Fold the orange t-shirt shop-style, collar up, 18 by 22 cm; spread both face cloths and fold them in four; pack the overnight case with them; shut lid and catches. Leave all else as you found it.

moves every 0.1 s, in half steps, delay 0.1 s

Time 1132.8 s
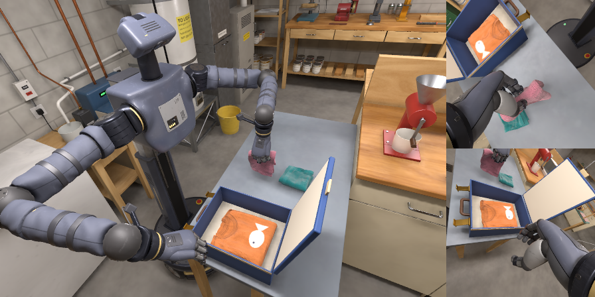C540 R458658322500600500591500542041t515519624i521575625m504575625r487575622l473577609e362604330 L524674439525584549539445574008t515464624i521441625m504440625r487445622l473443610e540619509

L488468485
L488466485
L488466485
L488466485
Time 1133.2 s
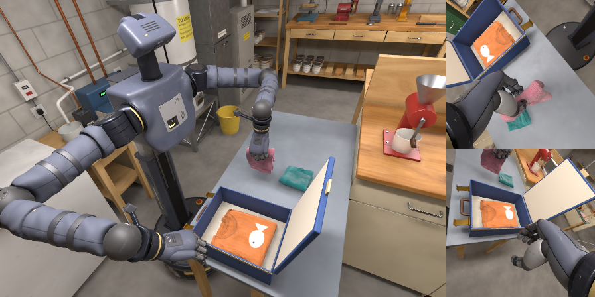C540 R458658322500600500591500542041t515519624i521575625m504575625r487575622l473577609e362604331 L522667436525584549539445574008t515464624i521441625m504440625r487445622l473443610e541616505

L488468487
L493480493
hold
hold
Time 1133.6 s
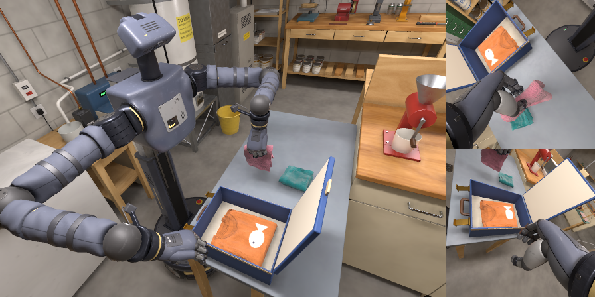C540 R458658322500600500591500542041t515519624i521575625m504575625r487575622l473577609e362604331 L520660433525584549539445574008t515464624i521441625m504440625r487445622l473443610e541614502

hold
hold
hold
hold
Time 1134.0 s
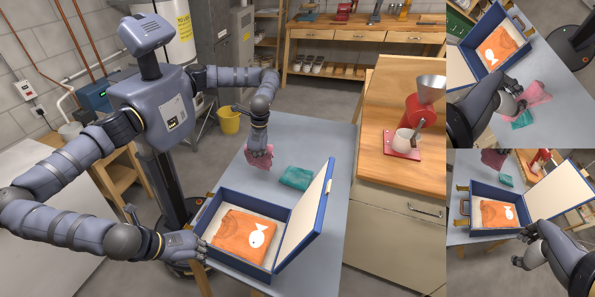C540 R458658322500600500591500542041t515519624i521575625m504575625r487575622l473577609e362604331 L520660433525584549539445574008t515464624i521441625m504440625r487445622l473443610e541614502

hold
hold
hold
hold
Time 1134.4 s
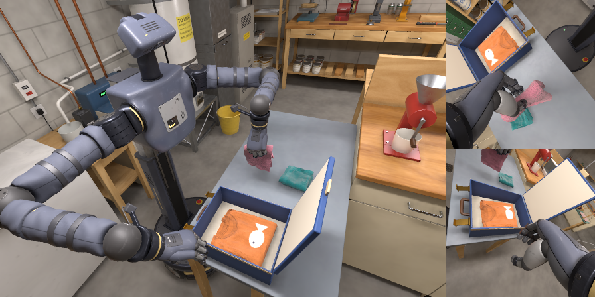C540 R458658322500600500591500542041t515519624i521575625m504575625r487575622l473577609e362604330 L520660433525584549539445574008t515464624i521441625m504440625r487445622l473443610e541614502

hold
hold
hold
hold
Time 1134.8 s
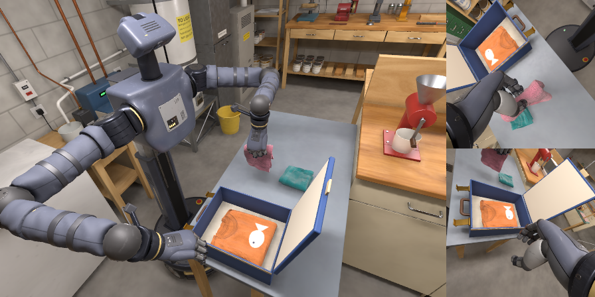C540 R458658322500600500591500542041t515519624i521575625m504575625r487575622l473577609e362604330 L520660433525584549539445574008t515464624i521441625m504440625r487445622l473443610e541614502

hold
hold
hold
hold
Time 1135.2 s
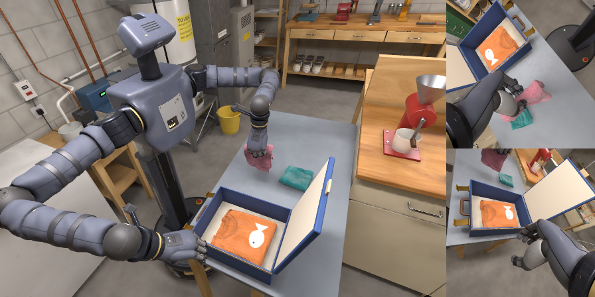C540 R458658322500600500591500542041t515519624i521575625m504575625r487575622l473577609e362604330 L520660433525584549539445574008t515464624i521441625m504440625r487445622l473443610e541614502

hold
hold
L488490483
L476480469
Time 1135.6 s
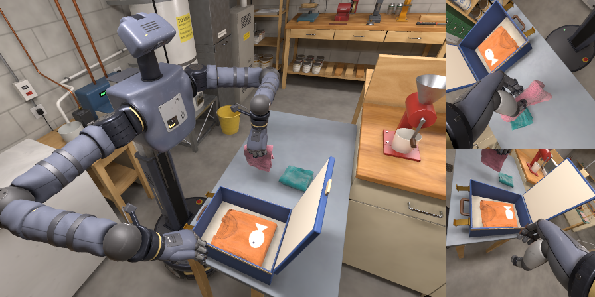C540 R458658322500600500591500542041t515519624i521575625m504575625r487575622l473577609e362604330 L520660433525584549539445574008t515464624i521441625m504440625r487445622l473443610e541614502

L473476459
L473478459
L473478461
L474478463
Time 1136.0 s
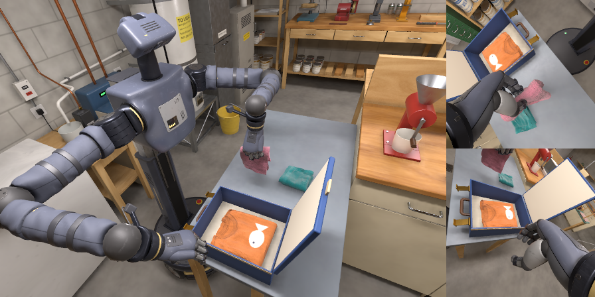C540 R458658322500600500591500542041t515519624i521575625m504575625r487575622l473577609e362604330 L515656426525584549539445574008t515464624i521441625m504440625r487445622l473443610e541612492

L474480463
L473484461
L473488459e491486455
L473490459
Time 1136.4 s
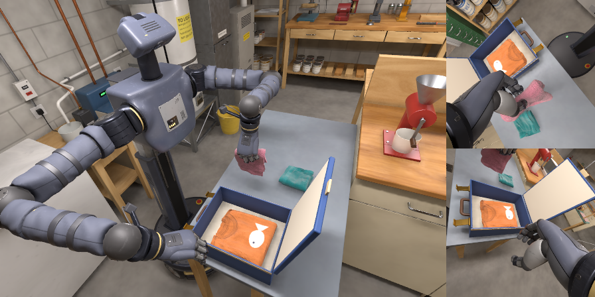C540 R458658322500600500591500542041t515519624i521575625m504575625r487575622l473577609e362604331 L508652416525584549539445574008t515464624i521441625m504440625r487445622l473443610e539609479

L475494459
L475498457
L473500457
L473500457
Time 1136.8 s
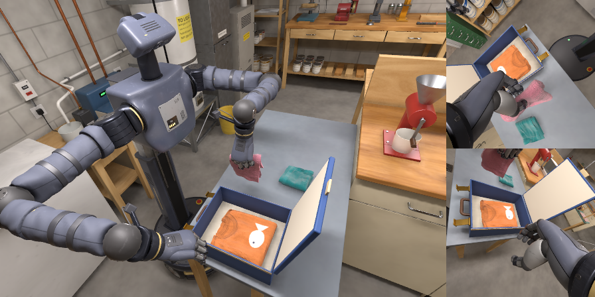C540 R458658322500600500591500542041t515519624i521575625m504575625r487575622l473577609e362604331 L503651408525583549539445574008t515464624i521441625m504440625r487445622l473443610e537608471

L473500457
L475500459
L475502461
L478504462
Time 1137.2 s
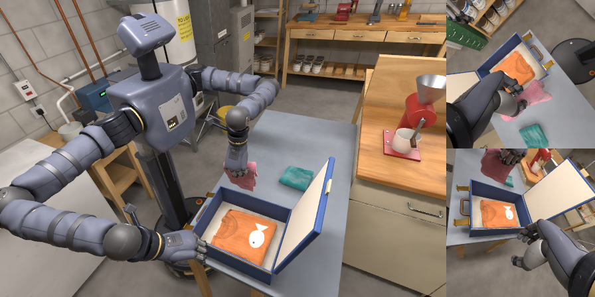C540 R458658322500600500591500542041t515519624i521575625m504575625r487575622l473577609e362604331 L497651398525583549539445574008t515464624i521441625m504440625r487445622l473443610e531608459

L480508466
L482510468
L482512470
L485512472
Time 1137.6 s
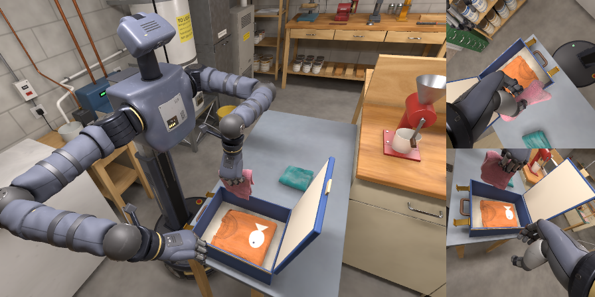C540 R458658322500600500591500542041t515519624i521575625m504575625r487575622l473577609e362604331 L493652391525583549539445574008t515464624i521441625m504440625r487445622l473443610e528608454

L485514474e483498478
L487514475e486484480
L485514476e486480481
L487512475e484490480
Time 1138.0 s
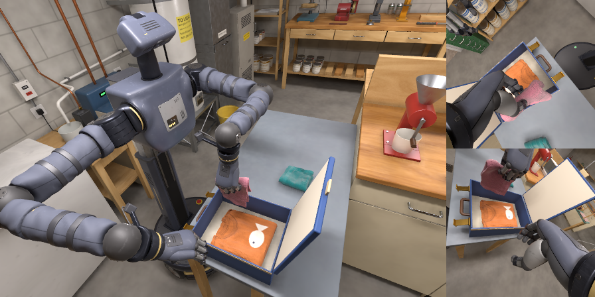C540 R458658322500600500591500542041t515519624i521575625m504575625r487575622l473577609e362605331 L490656384525583549539445574008t515464624i521441625m504440625r487445622l473443610e523606447

L492506485e491494489
Le498498496
hold
hold
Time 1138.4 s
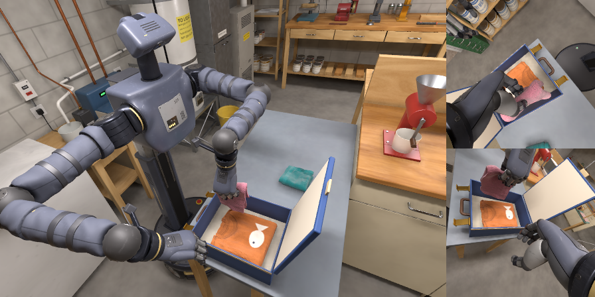C540 R458658322500600500591500542041t515519624i521575625m504575625r487575622l473577609e362604330 L488657381525583549539445574008t515464624i521441625m504440625r487445622l473443610e522606446

hold
hold
hold
L500500500
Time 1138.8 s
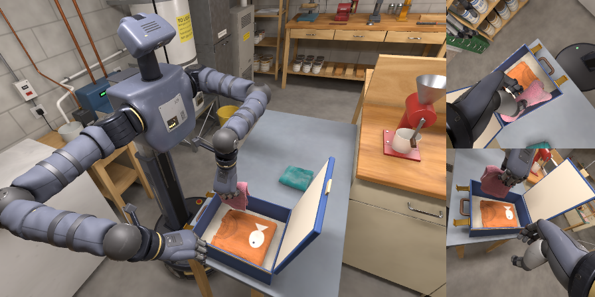C540 R458658322500600500591500542041t515519624i521575625m504575625r487575622l473577609e362604331 L488657382525584549539445574008t515464624i521441625m504440625r487445622l473443610e522606446

hold
hold
hold
hold
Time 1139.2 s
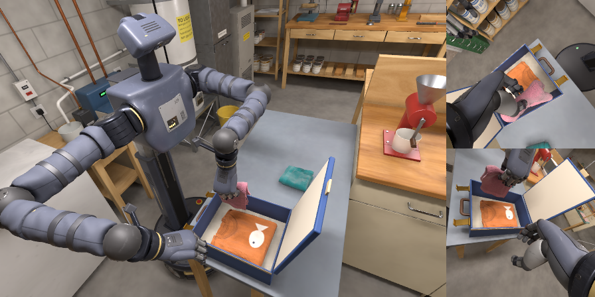C540 R458658322500600500591500542041t515519624i521575625m504575625r487575622l473577609e362604331 L488657382525584549539445574008t515464624i521441625m504440625r487445622l473443610e522606446

hold
hold
hold
hold
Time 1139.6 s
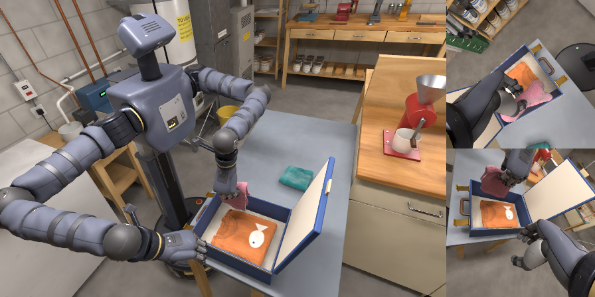C540 R458658322500600500591500542041t515519624i521575625m504575625r487575622l473577609e362604331 L488657381525584549539445574008t515464624i521441625m504440625r487445622l473443610e522606446

hold
hold
hold
hold
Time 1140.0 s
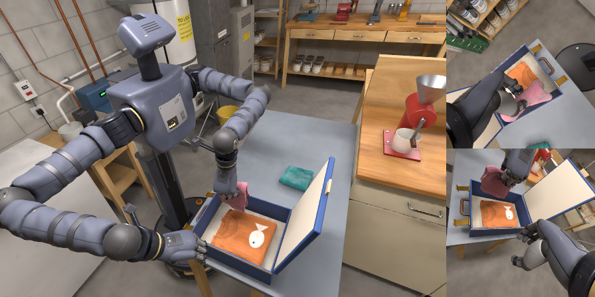C540 R458658322500600500591500542041t515519624i521575625m504575625r487575622l473577609e362604331 L488657381525584549539445574008t515464624i521441625m504440625r487445622l473443610e522606446

hold
hold
hold
hold
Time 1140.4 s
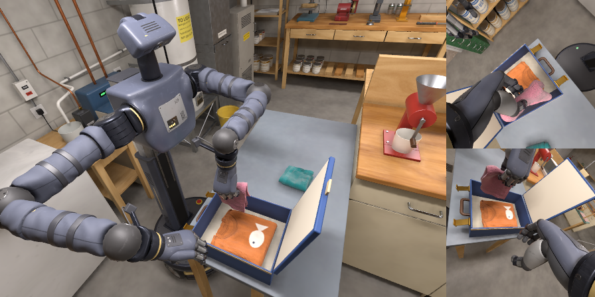C540 R458658322500600500591500542041t515519624i521575625m504575625r487575622l473577609e362604331 L488657381525584549539445574008t515464624i521441625m504440625r487445622l473443610e522606446

hold
hold
hold
hold
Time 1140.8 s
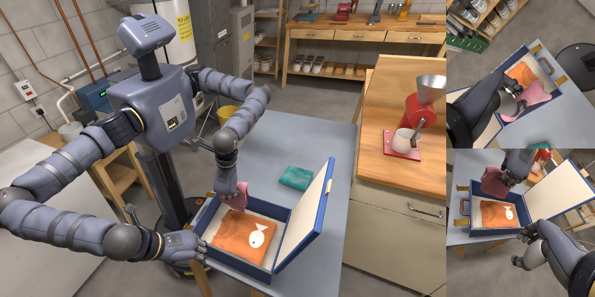C540 R458658322500600500591500542041t515519624i521575625m504575625r487575622l473577609e362604331 L488657381525584549539445574008t515464624i521441625m504440625r487445622l473443610e522606446

hold
hold
hold
hold
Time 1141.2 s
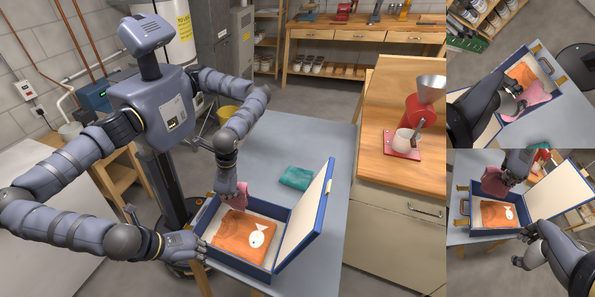C540 R458658322500600500591500542041t515519624i521575625m504575625r487575622l473577609e362604331 L488657381525584549539445574008t515464624i521441625m504440625r487445622l473443610e522606446

hold
L498512502498500500500
L498526504496500500500
L499534506496500502500
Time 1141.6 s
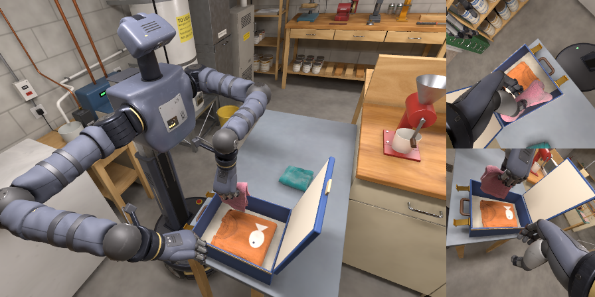C540 R458658322500600500591500542041t515519624i521575625m504575625r487575622l473577609e362604331 L488658382525584548539446574008t515464624i521441625m504440625r487445622l473443610e522606446

L497534508496500502500
L499532508494500503500
L499530508i500505499
L501528510496500502500
